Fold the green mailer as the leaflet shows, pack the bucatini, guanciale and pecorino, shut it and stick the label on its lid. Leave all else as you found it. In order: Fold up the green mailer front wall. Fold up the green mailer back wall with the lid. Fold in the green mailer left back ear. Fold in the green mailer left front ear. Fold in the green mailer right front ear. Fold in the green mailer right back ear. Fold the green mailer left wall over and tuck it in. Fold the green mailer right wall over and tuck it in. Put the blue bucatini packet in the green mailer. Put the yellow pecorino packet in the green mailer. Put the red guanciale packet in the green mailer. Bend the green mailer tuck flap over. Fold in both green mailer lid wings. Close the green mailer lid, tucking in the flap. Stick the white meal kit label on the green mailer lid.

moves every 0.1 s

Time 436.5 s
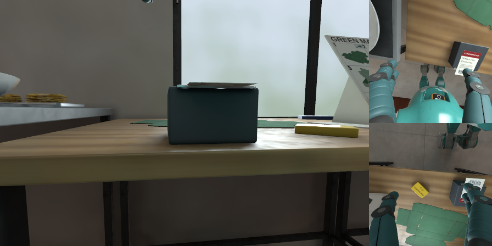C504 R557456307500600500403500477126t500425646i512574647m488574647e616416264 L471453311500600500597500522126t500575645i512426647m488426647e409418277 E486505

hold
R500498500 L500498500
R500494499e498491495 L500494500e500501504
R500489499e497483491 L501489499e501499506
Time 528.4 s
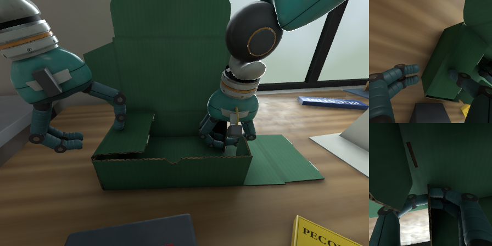C529 R524556332498597525401495511000t500489628i512504629m488504629e579450300 L464538317522596515590474535049t500539636i512473630m488472631e390467267 E493529

L498504514503531499500t500489495m500501500
L500503509503520498500t500500503i500504499m500504499
L502502504504510498500t500496502i500508497m500508497
L503502502504503498500t500499500i500501500m500501500
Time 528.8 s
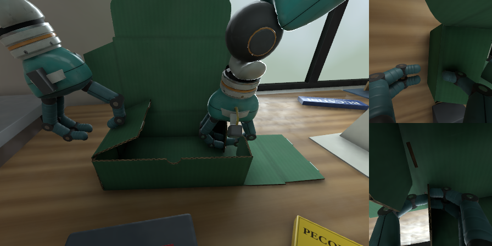C529 R524556332498597525401496511000t500489628i512504629m488504629e580450300 L464539321529595512596471503036t500529631i512476630m488476630e391469267 E493529

L504504501503500497500t500498498i500498501m500498501
L504506501503499497500
L505507501503499497500
L505507501501499497500m500499500
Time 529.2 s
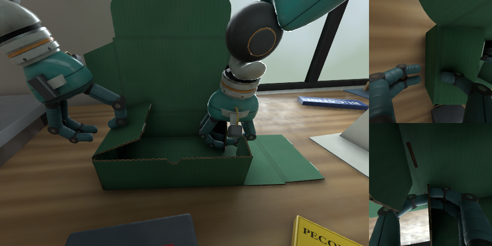C529 R524556332498597525401496511000t500489628i512504629m488504629e580450300 L466539321534593516594466501033t500525627i512475631m488474631e389470265 E493529

L505508501500499496500
L506509501500499496500t500504503
L506509501500499496500t500506505
L507510502499500495500t500507506e501506500
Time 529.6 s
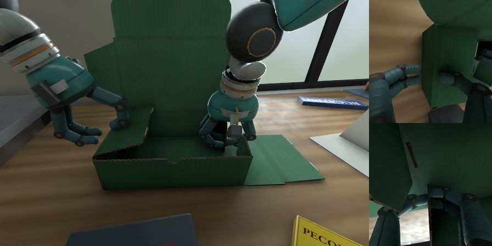C529 R524556332498597525401496511000t500489628i512505629m488504629e580450300 L468541322540590517591460502030t500522624i512475631m488474631e389473264 E493529

L508510501499500494500t500509507
L508510501500499494500t500511509
L508510500500499494500t500512510
L507510499499500493500t500512510
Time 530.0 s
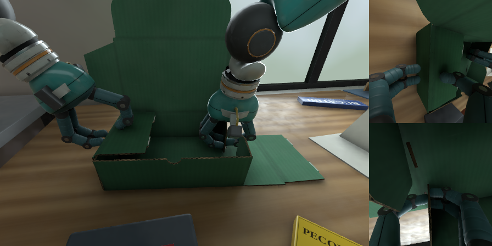C529 R524556332498597525401496511000t500489628i512505629m488504629e579450300 L470541322549586518587450502035t500527627i512475631m488474631e388475263 E493529

L505508500499500493500t500509508
L502504500500500495500t500504505
L501502500500500497500t500500502
Lt500498498i500503499m500503499
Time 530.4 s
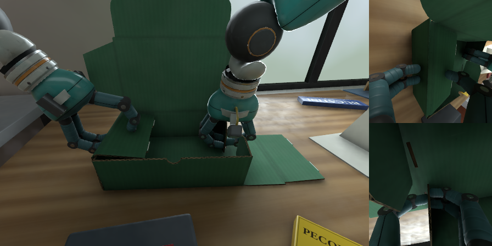C529 R524556332498597525401496511000t500489628i512504629m488504629e579450300 L472543322556581517582443501044t500536635i512475631m488474631e387478261 E493529

Lt500495496
L500502500500499500500
Lt500495497m500504499
hold
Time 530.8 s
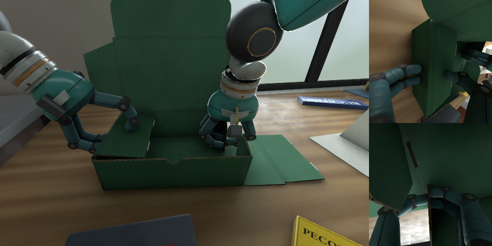C529 R524556332498597525401496511000t500489628i512504629m488504629e579450300 L472543322556581517582443502041t500534632i512476630m488474630e387478261 E493529

L501504499500502506500i500502499
L500508499500505519500
L499510499500504526500
L499511500499500525500m500501500
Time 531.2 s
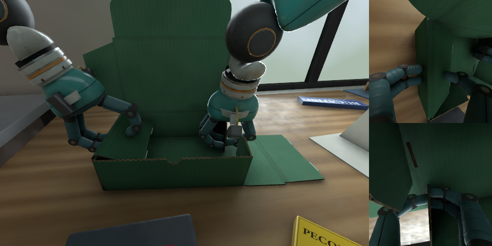C529 R524556332498597525401495511000t500489628i512504629m488504629e579450300 L471545322537591516593462497037t500532630i512478629m488477630e392474267 E493529

L498510500499498521500
L497508501499498518500t500498499m500501500
L496506501500498515500
L496503501500498512500
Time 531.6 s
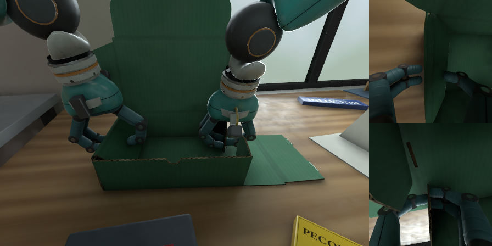C529 R524556332498597525401496511000t500489628i512504629m488504629e579450300 L470548321511598515599488500036t500531629i512478629m488478630e401471275 E493529

L496502501500498509500t500496499i500504500m500503500
L496502501500498507500m500503500
Lt500495499m500503500
Lt500495499i500503500m500503500
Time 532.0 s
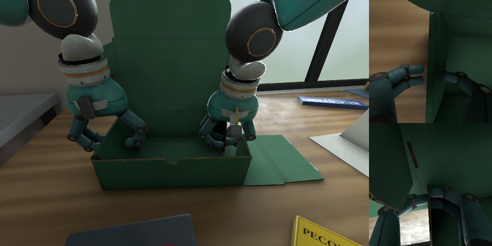C529 R524556332498597525401495511000t500489628i512504629m488504629e579450300 L469549322501599516600498503031t500529629i512481629m488481630e405470277 E493529

R500500500500500500500 L500500500
Lt500495499i500502500m500502500
L500500500i500502500m500502500
Rt500507497m500494496 Lt500496500i500503500m500502500
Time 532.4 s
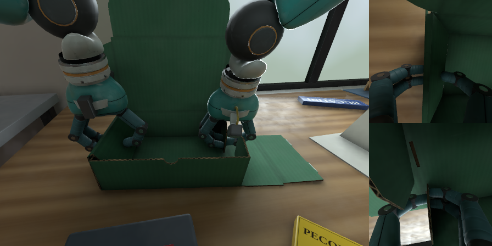C529 R524555332498597525401495510000t500489629i512504629m488505630e580450300 L469548321501599516600499503027t500527629i512483629m488483630e405470277 E493529

Lt500495499m500503500
Lt500494499i500504500m500504500
R500502501 Lt500494498i500505499m500504499
Lt500494498i500505499m500505499
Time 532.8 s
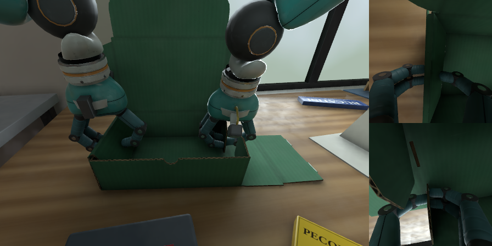C529 R524555332498597525401496510000t500489629i512504629m488505630e580450300 L469548322501599516600499503021t500524629i512485630m488485630e405470277 E493529

Lt500494498i500506498m500506498
Lt500494498i500506498m500506498
Lt500494498i500506498m500506498
Lt500493498i500507498m500506498
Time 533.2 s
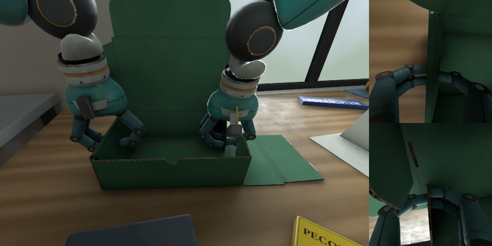C529 R524555332498597525401496511000t500489629i512504629m488504630e580450300 L469548321501599516600498503015t500520628i512488629m488488629e405470277 E493529

Lt500493497i500507498m500506498
Lt500493497i500507498m500506498
Lt500493497i500507498m500507498
Lt500493497i500508497m500507498
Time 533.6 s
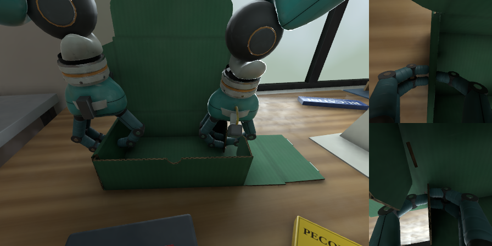C529 R524555332498597525401496511000t500489629i512504630m488504630e580450300 L468549321501599516600498503008t500516628i512491629m488491629e405470277 E493529

Lt500492497i500508497m500507498
Lt500491496i500509497m500508497
Li500509496m500508497
L502500501500500499500t500490495i500510496m500509497
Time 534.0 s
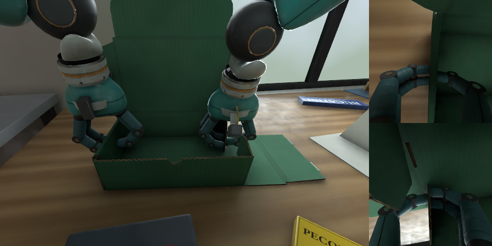C529 R524555332499597525401496511000t500489629i512504630m488504630e580450300 L468549321501599516600499503005t500515629i512493630m488493629e405470277 E493529

L502500501500501497500t500490494i500510495m500509496
L502501501499500499500t500489494
L501501501499500502500t500489493i500511494m500510495
L501501500500500502500
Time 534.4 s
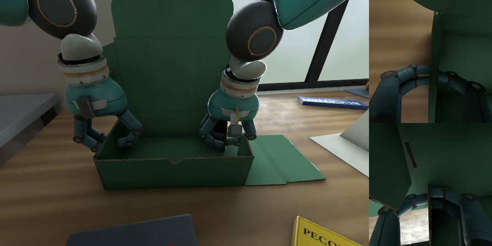C529 R524555332499597525401496511000t500489629i512505630m488504630e580450300 L468549322501599515600498502004t500515629i512493630m488493630e405470277 E493529

Lt500488492m500510494
hold
hold
R499500500t500505498i500495497m500497498 L501503501506499498500t500489493m500509495
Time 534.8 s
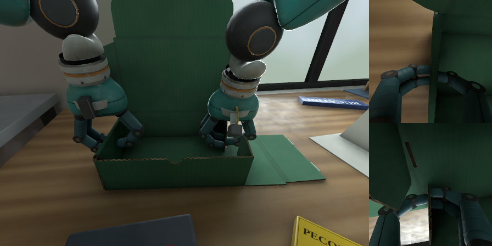C529 R524555332499597525401496511000t500489629i512505630m488504630e580450300 L468549322501599516600499503004t500514629i512493630m488493630e405470277 E493529

R499499500t500501500i500499500m500499500 L500505501513499495500t500491495i500508496m500507497
Rt500499500i500501500m500501500 L500506501515499493500t500493496i500507497m500506498
R499496500t500497500i500502500m500503500 L500507501515498493500t500494497i500506498m500505499
R499481500t500496499i500503499m500504499 L500508501515498494500t500495498i500505498m500504499
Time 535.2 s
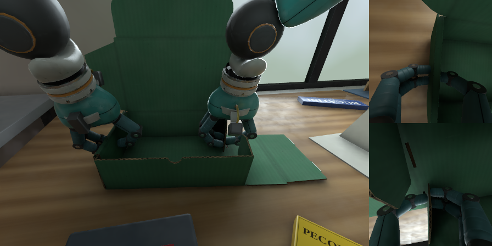C529 R524554332498597525401496511002t500486630i512507630m488506630e580450300 L469549323509592538599489504005t500515628i512493630m488492630e399472273 E493529

R500465501t500493500i500509499m500509500 L500509501515498494500t500496498i500504498
R500457501t500492501i500510500m500510501 L499510501515498493500
R500461500t500495500e507474491 L500510501514499494500t500496499
R500476500t500499500m500505501e503483494 L500507501508499496500i500503499m500504498
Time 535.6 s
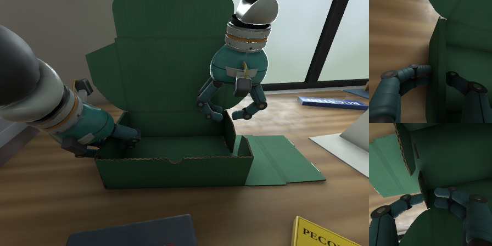C529 R524537332498597526401495511019t500479630i512516630m488515631e584440296 L469551323515581557598480502006t500516629i512494629m488491630e393480267 E493529

Rt500502499
R501501501
Rt500502500 L500504500500500500500i500502500
Lt500496498m500504499
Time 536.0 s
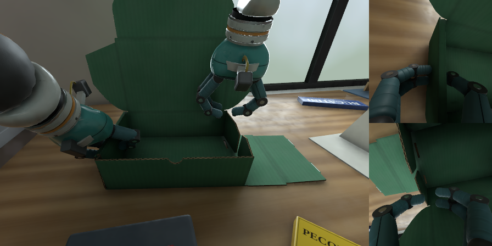C529 R524536332498597525401496511018t500482629i512517630m488516631e584438296 L469551323516580557598479502007t500516629i512494630m488491630e392480266 E493529

hold
hold
R479499501498503506500t500505500i500495500m500495500
R458497502495505512500
R451497502495506515500m500495500e484511507
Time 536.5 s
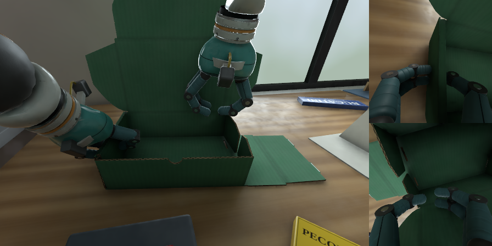C529 R515536332491597522402487515011t500485629i512514630m488514631e581441297 L469551323516580557598479502007t500516629i512494630m488491630e392481266 E493529

R451497501495507515500t500504500i500495500m500495500e484511507
R451497501495507515500i500495500m500495500e483513507
R451497502495506515500t500503500m500495500e483515506
R451496502495506515500t500504500i500495500m500495500e483515505
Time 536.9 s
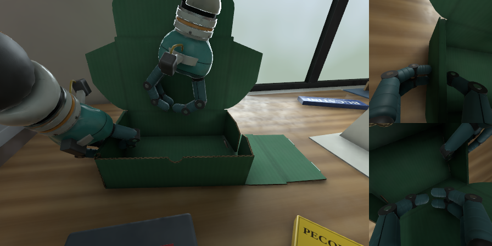C529 R492534333471594517409467526002t500489630i512509630m488508631e573446300 L469551323516580557598479502007t500516629i512494630m488491630e392480266 E493529

R452498501495506515500t500504500i500495500m500496500e482517505
R452498501495507515500t500504500e481518504
R455499501496506514500t500500499i500499500e481518503
R468507501497504509500t500503498i500497499m500496498e484516502
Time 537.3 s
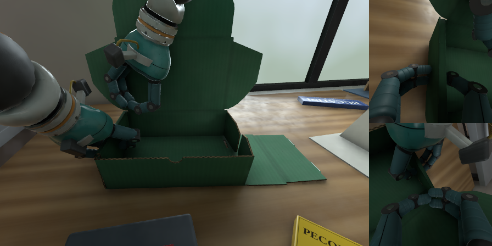C529 R471533333453587514421451538000t500493630i512504630m488505631e564453302 L469551323516580557598479502007t500516629i512494630m488491630e392480266 E493529

R484516500t500508494i500494496m500492495
R494518500500500501500t500513491i500490493m500489493
R499516501t500511493i500491494m500491494
R501514500t500506497i500495498m500495498
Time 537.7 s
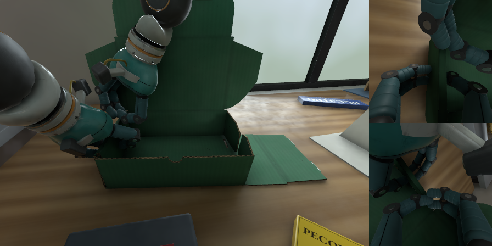C529 R466539333450586513423449539000t500497626i512502628m488501628e561459303 L469551323516580557598479502007t500516629i512494630m488491630e392480266 E493529

R503514500t500500501i500499500m500499500 L500504500t500496499m500505498
R504517500t500504498i500495498m500496498
R504520500t500508495i500491495m500492496
R504522500t500508496
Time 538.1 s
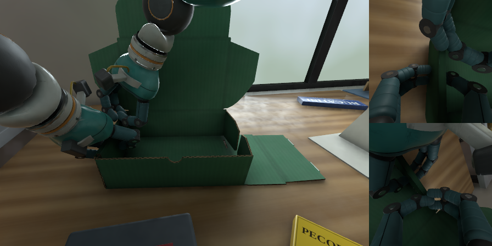C529 R466540333449585514424448539000t500499624i512502627m488502627e561460303 L469551324516580558598479502007t500516629i512494630m488491630e392481266 E493529

R504523500t500507497
Rt500505499i500493498
Rt500504500i500494499m500494499
Ri500493499m500493499
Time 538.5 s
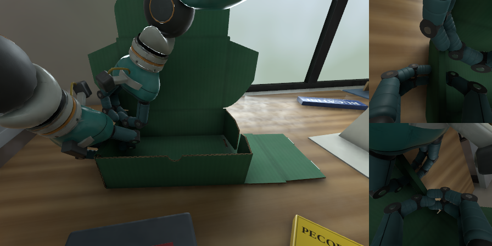C529 R467541333449585514424448539000t500499623i512502626m488502626e561461303 L469551324516580557598479502007t500516630i512494630m488491630e392481266 E493529

R504521501
Ri500492499m500492499 L500502501
R504519501t500504499 Lt500497499i500502499m500504499
R502511500t500496503i500501504m500502504 Lt500499500i500501500m500501500
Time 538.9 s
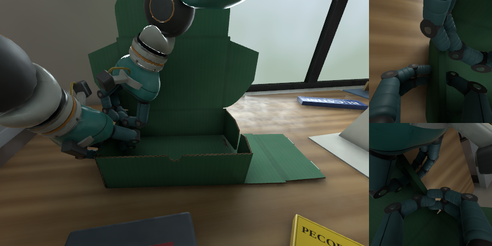C529 R467541333449585514424448539000t500499624i512503627m488502626e561461303 L469551324516580557598479502007t500517630i512494630m488491630e392481266 E493529

R501500500t500479511i500518508m500518508e498495499 Lt500501500i500499500m500499500
R501488501t500464513i500526510m500526510e501488499 Lt500502500i500498500m500498500
R504477501t500464512i500530508m500533510 Lt500504500i500496500m500496500
R518477500t500470506i500524505m500524505 Lt500505500i500495500m500495500
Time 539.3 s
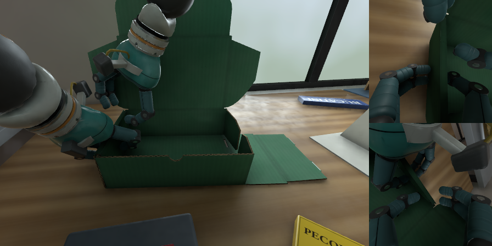C529 R469534333450586513423449539044t500467637i512527636m488528637e563456302 L469551323516580557598479502012t500519630i512491630m488489631e392481266 E493529

R532479500501499500500t500487502m500514503 Lt500506500i500489500m500492500
R542489496501493500500t500497500i500508502m500506501 L500500500495500502500t500501499m500493500
R547495492502488499500t500502500e545496492 L500499500490501504500
R549498490502486499500e545497489 L501497500488501505500t500497500
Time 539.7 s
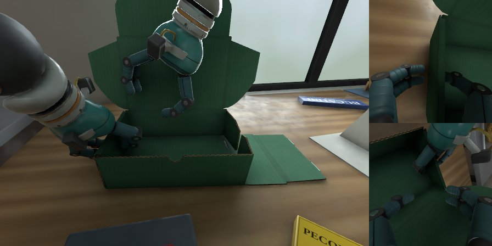C529 R488529331449586510419449528060t500460638i512538639m488537639e580452300 L469551323513586550599483503023t500522629i512482630m488482631e394478268 E493529

R548497489503485499500 L500497500487501505500
R548499488502485498500 L500498499487501505500
R548498489502485498500 L500498499488501505500
R548497489503485499500 L500497500488502505500
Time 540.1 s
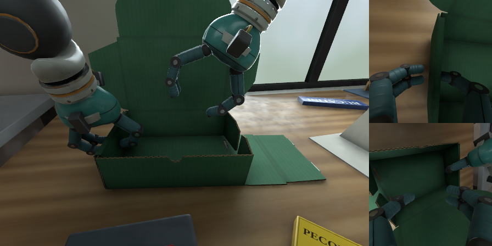C529 R509527326450586502414450507059t500461637i512538639m488537639e599452293 L468549323507594533600492504022t500520630i512481630m488481631e399472273 E493529

R544498490503486499500e533499480 L501497500487502505500
R527500494501491499500 L501497500487501505500
L500498500489501504500
R500502500 L499500500493501502500
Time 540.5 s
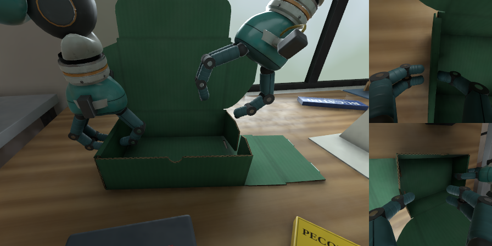C529 R519527323450587498413450497060t500461637i512538639m488537639e609452287 L469548322501599516600499502022t500520630i512481630m488481631e405469277 E493529

hold
hold
hold
hold
hold
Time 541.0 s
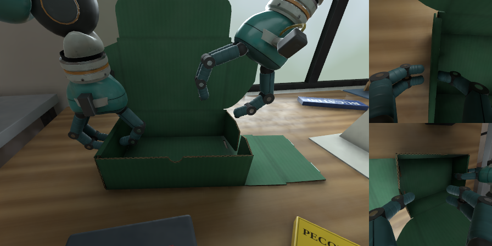C529 R519527323450587498413450497060t500461637i512538639m488537639e609452287 L468548322501599515600499502022t500520630i512481630m488481631e406469277 E493529

L500502499
L500502499
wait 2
L501501501t500494500i500504501m500505500
L503501501
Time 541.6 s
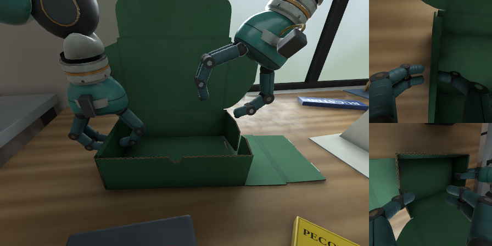C529 R519527323450587498413450497060t500461637i512538639m488537639e609452287 L469548322501599515600499502021t500519630i512481630m488482631e406469277 E493529

Li500505500m500505500
Lt500497500i500505500m500505500
Lt500497500i500505500m500505500
Lt500502500i500505500m500505500
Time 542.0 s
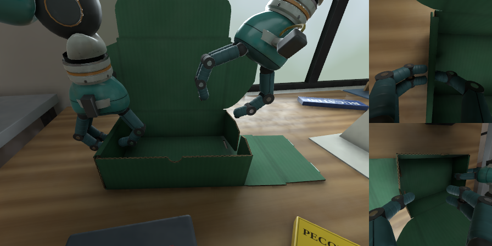C529 R519527323450587498413450497060t500461637i512538639m488537639e609452287 L469549322501599515600499502009t500514630i512487631m488488631e406469277 E493529

Li500505500m500505500
Lt500500499i500501499m500501499
Lt500493496i500503497m500503497
Lt500487493i500506496m500506496
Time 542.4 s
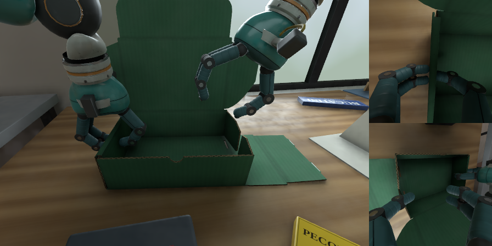C529 R519527323450587498413450497060t500461637i512538639m488537639e608452287 L469549322501599515600499502007t500515629i512490630m488490630e406469277 E493529

Lt500485491i500510494m500510494
hold
Li500511494m500511494
hold
L500499500
hold
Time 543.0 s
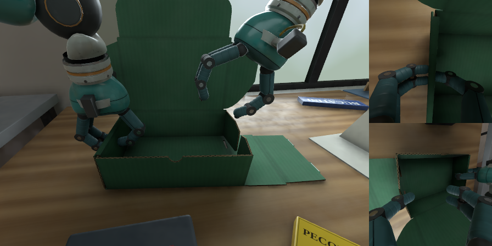C529 R519527323450587498413450497060t500461637i512538639m488537639e609452287 L469548322501599515600499502004t500512628i512490630m488490630e406469277 E493529

hold
hold
R488500497 L489500497
R477500494 L477500493e482493491
R472500492500499500500 L471500491500499500500
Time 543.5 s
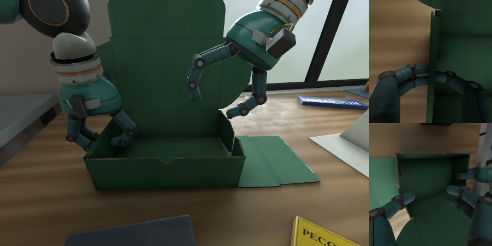C529 R514527322450587498413450497060t500461637i512538639m488537639e605452289 L464548321501599515600499502004t500512628i512490630m488490630e402468275 E493529

R472500492 L472500491
R472499493e479496511 L473499492
R473501493 L473500492
R473501493500499500500 L473500492500499500500
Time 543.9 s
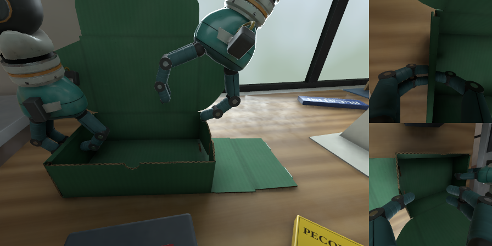C529 R501527319450587498413450496060t500461637i512538639m488537639e597451294 L452548317500599515600499503004t500512628i512490630m488490630e393465269 E493529

R473500493 L473500492
R473499493 L473500491
R475500493 L475500492
R484500496 L485500495
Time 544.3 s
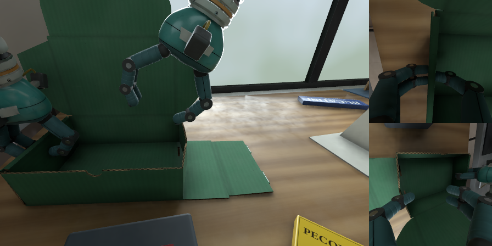C529 R490526316451587497413451495060t500461637i512538639m488537639e587452298 L441548314500599516600499504004t500512628i512490630m488490630e385464261 E493529

hold
hold
R501500500
R503501500 L500499500500499500500
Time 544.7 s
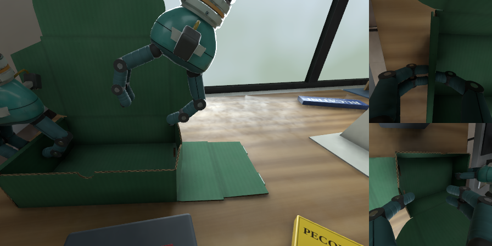C529 R488526315450587497413450495060t500461637i512538639m488537639e586452298 L439548314500599515600499504004t500512628i512490630m488490630e384464260 E493529

R519505501500500501500e517500494
R537508503500500502500e532503488 L500500500
R546510504500500502500e540506484
R547512503500500502500e539508482
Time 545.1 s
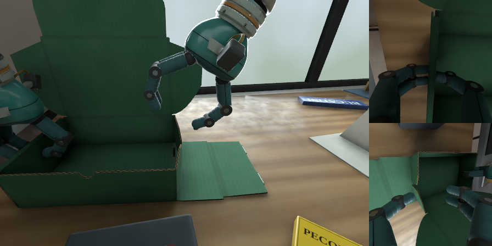C529 R502530317449586497414449495060t500461637i512538639m488538639e598453294 L439548314500599515600499504004t500512628i512490630m488490630e384464260 E493529

R545513503500500502500e537509480
R544513503500500502500e533509479
R543515502499500503500e530510479
R540517502499500503500e526510480
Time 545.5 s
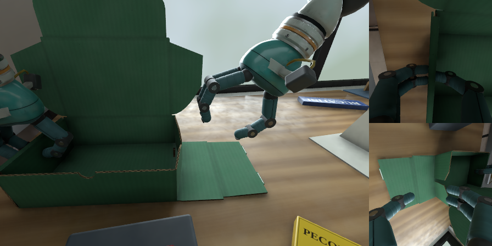C529 R521536318445584497417445496060t500461637i512538639m488538639e613457284 L439548314500599516600499505004t500512628i512490630m488490630e385464260 E493529

R534520502500500502500 L498500500500500495500
R525522501 L495499500500500490500
R513527500 L494500500500500489500
R503528500500500500500 L495500500501500489500
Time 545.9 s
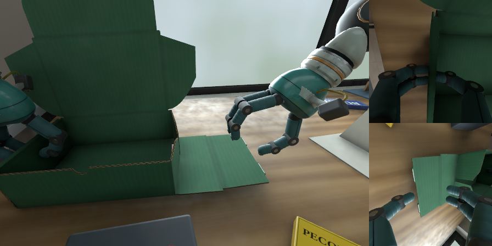C529 R532546318443582497418443496060t500461637i512538639m488538639e619463280 L438548314511598515599488505004t500512629i512490630m488490630e381464256 E493529

R492519500 L497500500501500493500
R484506500
R480500500e488498511
R482500499e488498510
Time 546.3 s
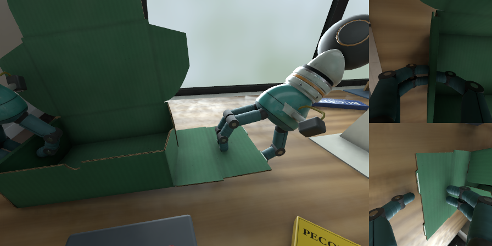C529 R527550318443582497418443496060t500461637i512538639m488538639e615466283 L437548314517597516598482504004t500512629i512490630m488490630e379464254 E493529

R489500499e493499506 L502500500500500504500
R496499500 L505499500500500509500
L506500500499500511500
L505499501500500511500
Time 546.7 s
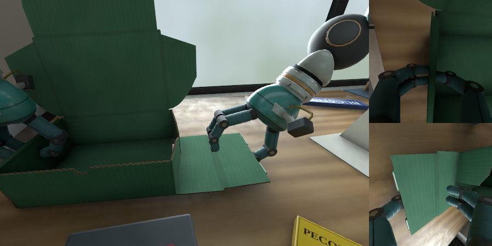C529 R524550318443582497418443496060t500461637i512538639m488538639e613466285 L439548314506599515600493505004t500512629i512490630m488490630e382464258 E493529

L502500500500500507500
hold
hold
hold
Lt500491495i500508495m500509495
